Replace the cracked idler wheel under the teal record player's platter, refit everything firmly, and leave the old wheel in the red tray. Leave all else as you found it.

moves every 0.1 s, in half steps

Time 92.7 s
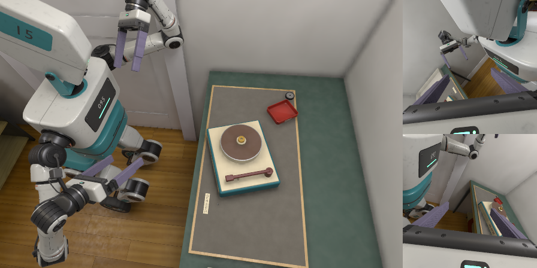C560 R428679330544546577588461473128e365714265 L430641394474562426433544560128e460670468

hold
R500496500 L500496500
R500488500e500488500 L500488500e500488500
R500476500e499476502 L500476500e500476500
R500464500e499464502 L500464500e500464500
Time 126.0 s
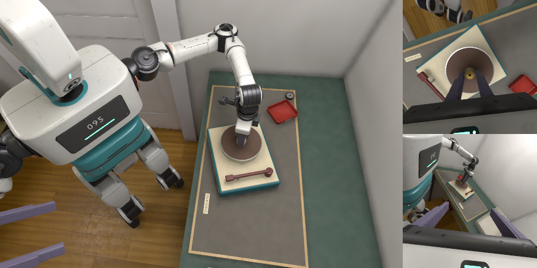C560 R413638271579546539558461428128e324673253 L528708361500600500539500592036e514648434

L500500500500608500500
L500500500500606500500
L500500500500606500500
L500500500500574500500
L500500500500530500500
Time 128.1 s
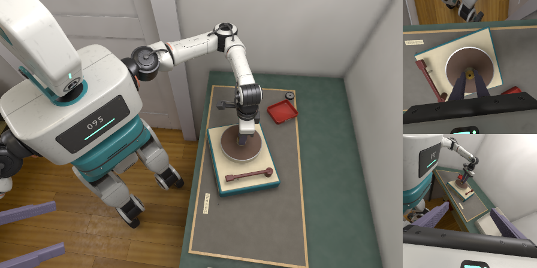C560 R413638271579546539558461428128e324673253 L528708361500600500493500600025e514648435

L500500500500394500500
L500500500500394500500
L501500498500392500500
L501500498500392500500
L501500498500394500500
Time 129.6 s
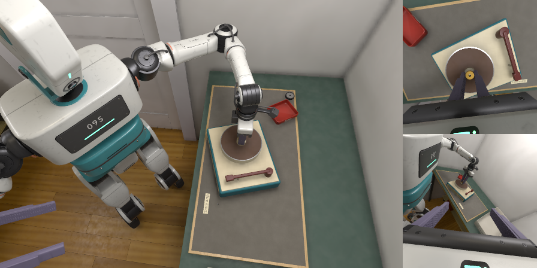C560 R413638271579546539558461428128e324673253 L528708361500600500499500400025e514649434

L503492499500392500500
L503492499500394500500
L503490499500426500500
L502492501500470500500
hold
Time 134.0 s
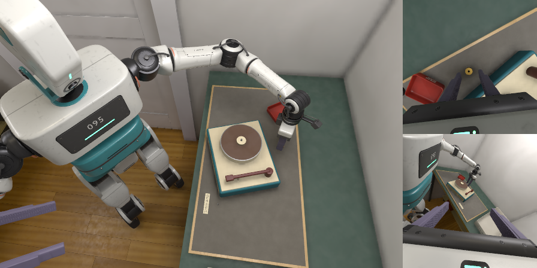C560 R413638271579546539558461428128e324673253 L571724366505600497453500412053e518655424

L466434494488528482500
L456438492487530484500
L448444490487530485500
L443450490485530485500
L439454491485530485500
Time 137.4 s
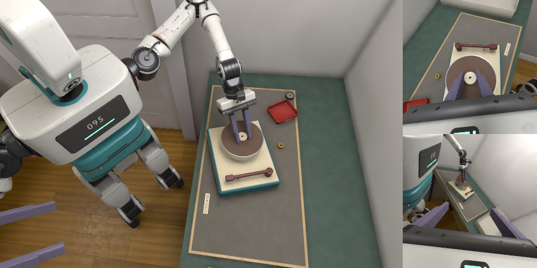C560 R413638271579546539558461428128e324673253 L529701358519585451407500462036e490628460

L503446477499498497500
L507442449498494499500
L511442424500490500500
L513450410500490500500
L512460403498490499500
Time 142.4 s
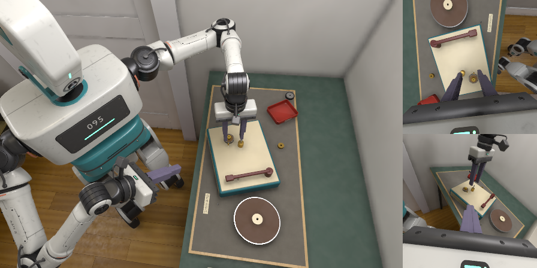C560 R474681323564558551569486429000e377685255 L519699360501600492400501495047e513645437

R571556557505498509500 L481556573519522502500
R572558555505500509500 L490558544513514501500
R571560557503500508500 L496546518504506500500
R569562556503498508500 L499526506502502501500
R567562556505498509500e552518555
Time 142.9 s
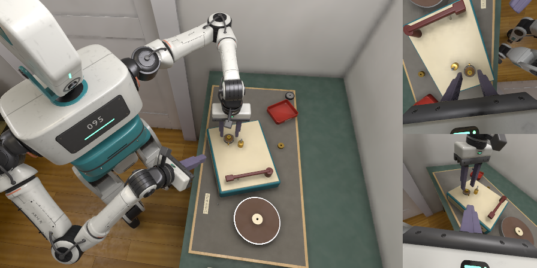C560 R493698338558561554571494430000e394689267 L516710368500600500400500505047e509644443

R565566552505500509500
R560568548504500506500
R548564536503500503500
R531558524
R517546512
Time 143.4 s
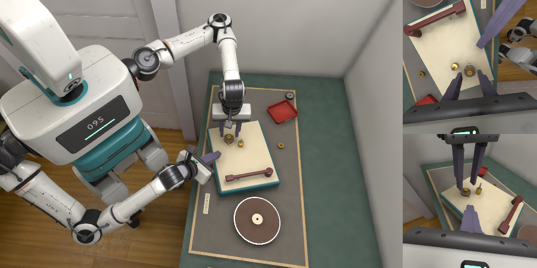C560 R506714349555562557572500431000e403693279 L516710368500600500400500505047e509644443

R506534502500500500500
R500526500
R500522500
R500524500
R497532497
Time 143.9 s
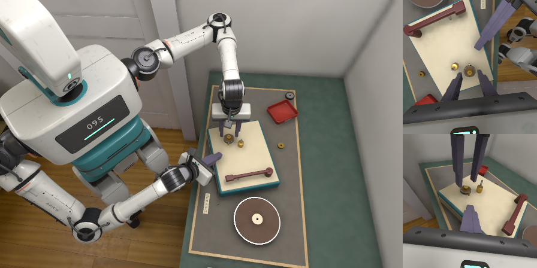C560 R506718350556559558572499431000e402695281 L516710368500600500400500505047e509644443

R496534494
hold
hold
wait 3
L504500500
hold
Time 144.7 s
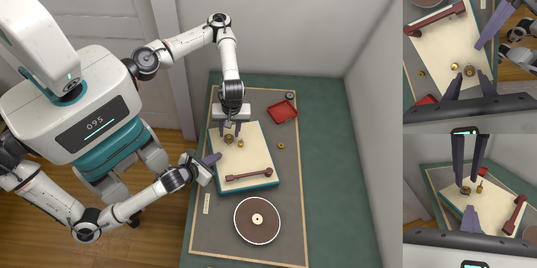C560 R507718350557558558572499431000e401695281 L516710368500600500400500505047e509644443

L503502499
hold
L503504499500500500480
L502518501
L502532501
L502532501
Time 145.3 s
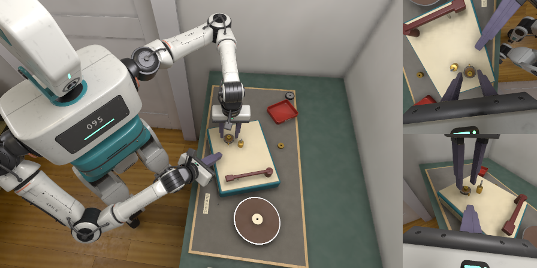C560 R506718350557558558572499431000e401695281 L516714368500600500400500505037e509644443

L502526501
L502514501
hold
hold
L503502499500500500473
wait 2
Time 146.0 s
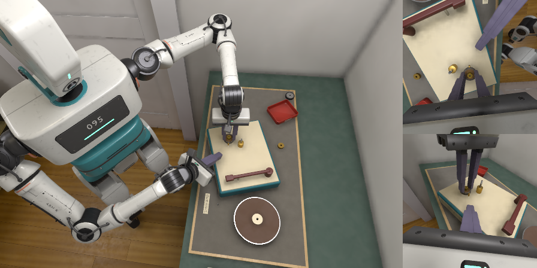C560 R506718350557558558572499431000e401695281 L516717368500600500400500505027e509645443

hold
hold
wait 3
L502492501
L502482501
L502472501
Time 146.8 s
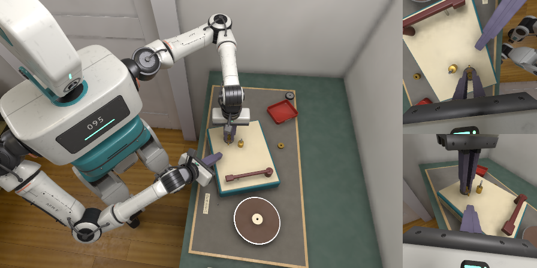C560 R507718350557558558572499431000e401696281 L516717368500600500400500505014e509645443

L503464499
L503478499
L504482500
L519488511
L536500522
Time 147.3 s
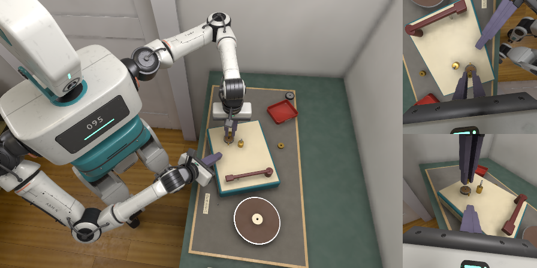C560 R506718350557558558572499431000e401695281 L518710369500600500400500505014e509643444

L550518530
L557532534
L543538525
L527534514
L513530506
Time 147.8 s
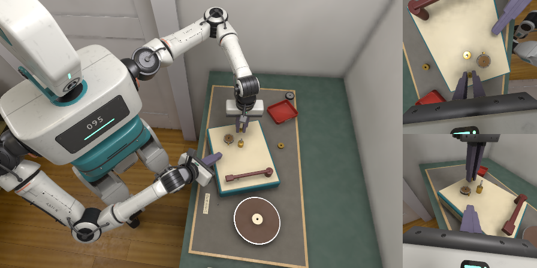C560 R506718350557558558572499431000e401695281 L529717376500600500400500505014e506641447

L504524502
L501514498
hold
L503502499
hold
L502502501
hold
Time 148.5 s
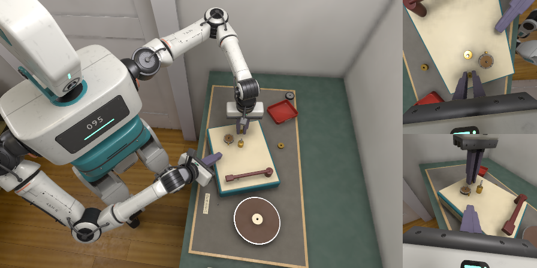C560 R506718350557558558572499431000e401695281 L530720376500600500400500505014e506641447

hold
hold
L503504499500500500516
hold
hold
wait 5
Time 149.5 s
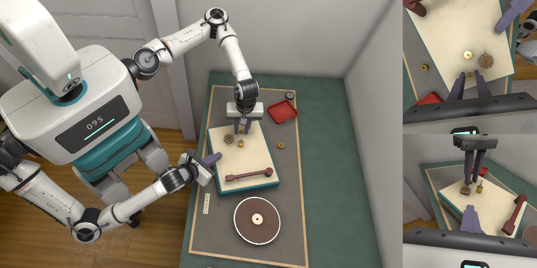C560 R506718350557558558572499431000e401695281 L530720376500600500400500505030e506642447

R496528494494500508540 L501486498497500501521
R496516494494500508540 L499472497495498502500
R493488495495502507540 L494470493487492501500
R491458492496502505540 L487472485476486500500
R472432479497500503540 L476476481470484500500e455462544
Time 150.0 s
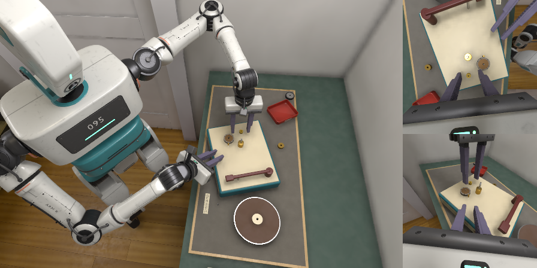C560 R504712348555562556572499430034e403693279 L528713374501599486400500497051e502637451

R447434462496498505540 L471482476468484499500e450466544
R431448448496498505540 L470488474466484498500e447468540
R421462441496500505540 L470494474467484496500
R413474438498500506540e436496451 L471500476469486495500
R412482436498498506526e430498454 L474506480473488497500
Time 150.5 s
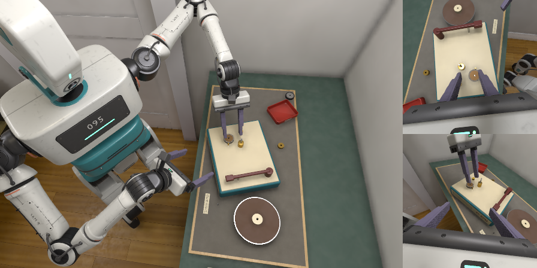C560 R484700333553566554572500430128e392690265 L519711367508590458401500483051e488628461

R412490436495498507500 L482514486479490498500
R412494436495500507500 L491522492487494499500
R416498437496500505500 L495528496
R420500443496498505500 L499530497
R437502455 L500520500
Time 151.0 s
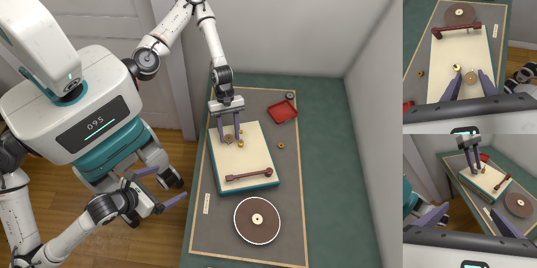C560 R461699316550570551572499430128e370687254 L517718365510587451402499479051e487626462

R457502468
R477502483
hold
R500500500499500502500
hold
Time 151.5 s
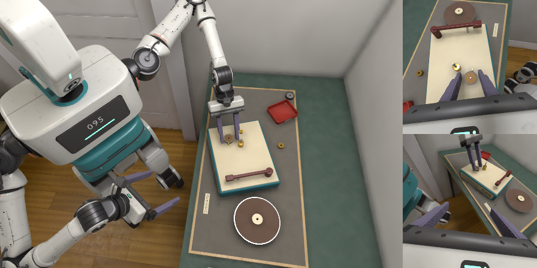C560 R457699313549571551572500431128e363686252 L517718366510587451402500479051e487627462

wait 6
L500500500500500500483
hold
hold
hold
hold
hold
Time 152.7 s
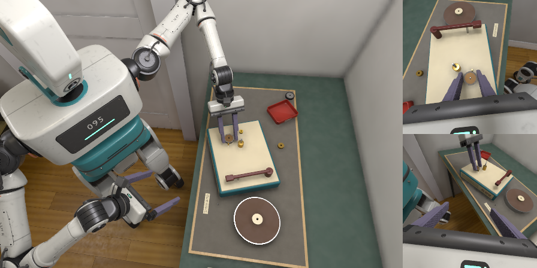C560 R457699313549571551572500431128e363686252 L517718366510587451402500479042e487627462

L500500500501500498490
hold
hold
L499486502
L499472502
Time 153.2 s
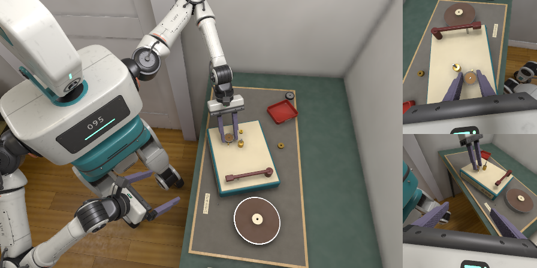C560 R457699313549571551572500431128e363686252 L517716366511587451402500479042e486626462

L503464503
L512464507500498500500
L536468522499492502500
L564474539499488502500
L580484548498486499500e485506509
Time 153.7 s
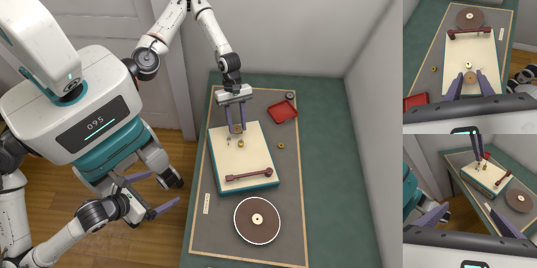C560 R457699313549571551572500431128e363686252 L527707372513587452404500473042e481624465

L584496552501484498500
L586504553500484500500
L586508553500484500500
L586510553501482498500
L586514553501482498500
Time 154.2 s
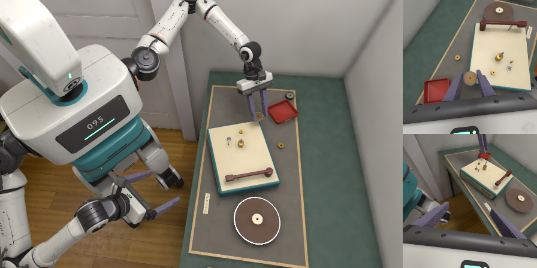C560 R457699313549571551572500431128e363686252 L551709387521586454409499458042e483626465

L584520552501482498500
L583522554501482498500e524522489
L583524554503484499500
L582528551500484500500
L574536545500484500500
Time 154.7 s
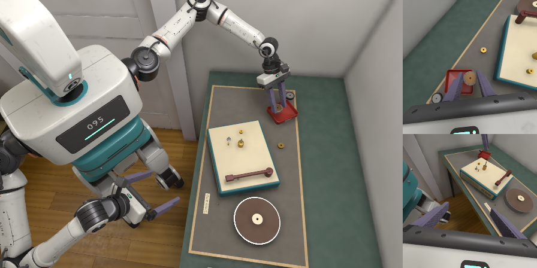C560 R457699313549571551572500431128e363686252 L574716401527586458417499445042e491632461

L565538541501486498500
L544538530503490499500
L526532516
L510520507501498498500
hold
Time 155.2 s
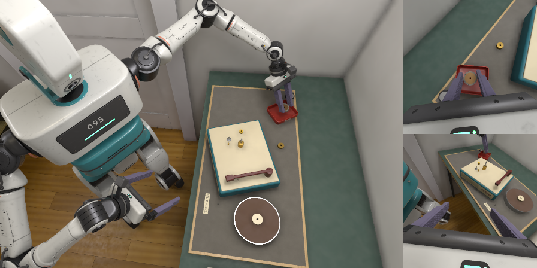C560 R457699313549571551572500431128e363686252 L583724407530587460420500440042e497636456

hold
hold
L497514497
L493530495
L493534497
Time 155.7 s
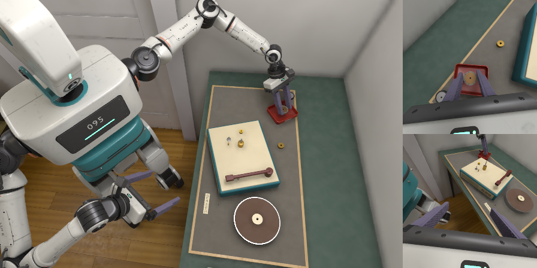C560 R457699313549571551572500431128e363686252 L582728406530587460420500440042e497637456

L494528498
L496522500
L498518499
L500510500
hold
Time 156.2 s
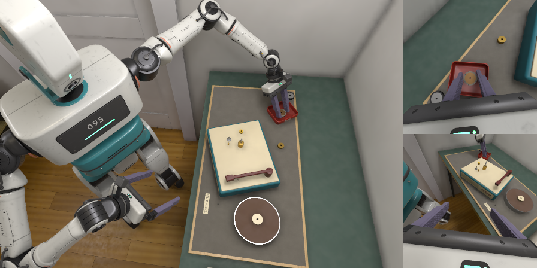C560 R457699313549571551572500431128e363686252 L581733406530587460420500440042e499638455

hold
L500500500
hold
L500500500500500500511
hold
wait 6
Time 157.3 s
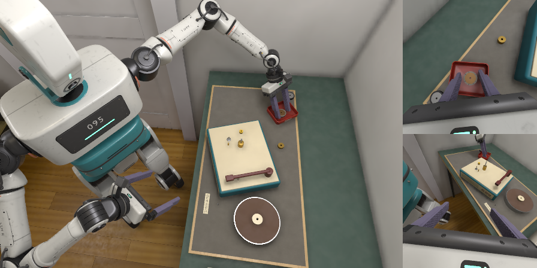C560 R457699313549571551572500431128e363686252 L581733406530587460420500440053e499638455

L500486500
L500472500
L500466500
L500464500500498500500
L505470509500488500500
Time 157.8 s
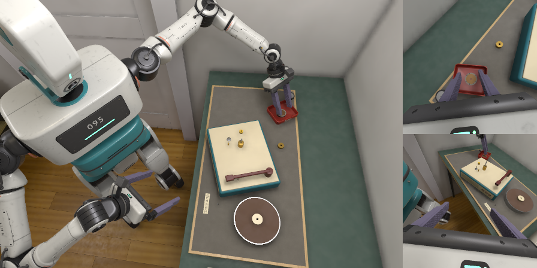C560 R457699313549571551572500431128e363686252 L581725406531587461422500438053e496636456

L512476518500478500500
L517482525500470500500
L518490528498466499500e491492507
L520494530498464499500e493498506
L521496533500462500500
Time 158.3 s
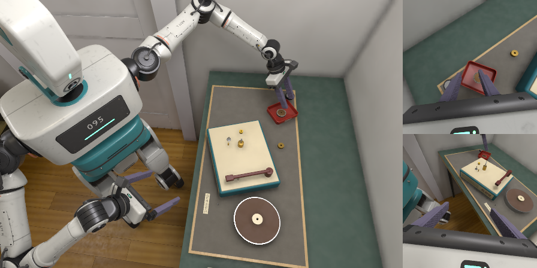C560 R457699313549571551572500431128e363686252 L586721414542586472444500417053e494633458

L519500532500462500500
L519502532500464500500
L519502532500464500500
L519504532500462500500
L519506532501462498500
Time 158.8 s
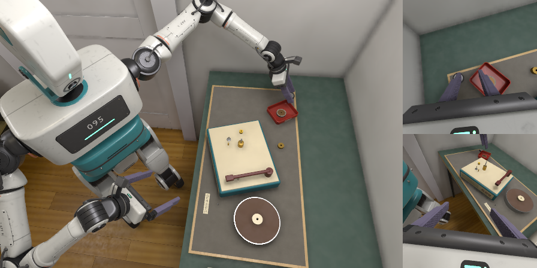C560 R457699313549571551572500431128e363686252 L591722423549586488476500403053e495632457

L518508534501462498500
L516508533498464499500
L514510532500464500500
L515514531501464498500
L513514525501466498500
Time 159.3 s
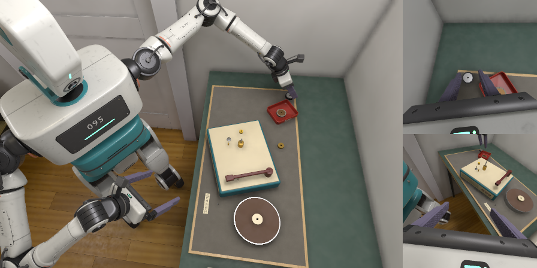C560 R457699313549571551572500431128e363686252 L595725431551586505510500401053e498634455

L509516519500474500500
L505518513500484500500
L501514507500492500500
hold
L500500500
hold
